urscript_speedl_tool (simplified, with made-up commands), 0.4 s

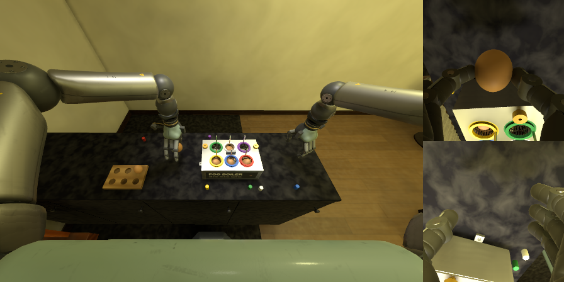R 429 584 425, 2 100 0, 42 -1 -91, 77, tips 0 -49 145, 23 47 147, 0 46 147, -23 47 146. L -166 557 411, -1 100 -5, 20 5 98, 34, tips 0 27 145, 23 -78 145, 0 -25 146, -23 -77 145. Base. Head 0 52. Camera 1613, 0 79 62, 100 0 0

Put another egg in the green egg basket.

right: speedl(in_tool([0.001, 0.001, 0.001, 0.00, 0.00, 0.00]), a=5)
right: rq_move(97)
right: set_thumb([0.000, 0.000, 0.000])
right: set_index([0.000, 0.000, 0.000])
right: set_middle([0.000, 0.000, 0.000])
right: set_ring([0.000, 0.000, 0.000])
left: speedl(in_tool([-0.219, 0.086, -0.053, -0.01, 0.03, 0.76]), a=5)
left: rq_move(215)
left: set_thumb([0.000, 0.000, 0.000])
left: set_index([0.000, 0.000, 0.000])
left: set_middle([0.000, 0.000, 0.000])
left: set_ring([0.000, 0.000, 0.000])
set_base([0.000, 0.000, 0.000])
set_head([0.00, 0.00])
